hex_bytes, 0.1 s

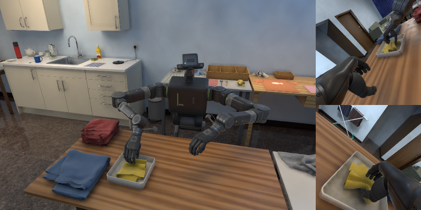R -144 779 944, -5 99 -16, -29 -17 -94, 38, tips 15 20 124, 21 73 126, 4 74 125, -13 74 122, -28 76 109. L 191 691 899, -30 94 -16, 83 34 44, 51, tips 15 -14 125, 21 -79 126, 4 -80 126, -13 -80 122, -28 -82 110. Base. Camera 843, -1 42 91, 100 2 0

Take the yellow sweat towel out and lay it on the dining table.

8008077A880B7FB7FF8B27FE7F480080080080080080080080080C80080680C8008008008008008008007A0800800800800800800800800800800800800800800800800800800
